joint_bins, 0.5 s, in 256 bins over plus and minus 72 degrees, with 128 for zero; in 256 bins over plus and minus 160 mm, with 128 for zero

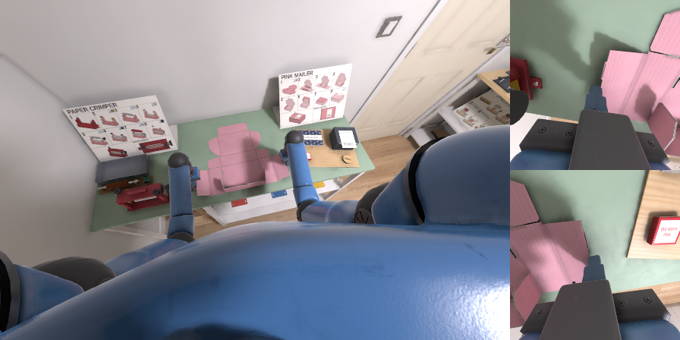R joints 8 7 87 -3 -94 -9, 478 -283 839, 0 -4 -100, 0 -100 5, 0. L joints -1 6 89 -2 -95 1, 475 216 840, 0 4 -100, 1 -100 -4, 0. Torso joints 764. Base. Camera 89 -14 1668, 42 -10 -90, -22 -97 0

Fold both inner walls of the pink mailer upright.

131 128 123 125 133 125 0 131 128 124 126 133 125 0 128 128 128 128
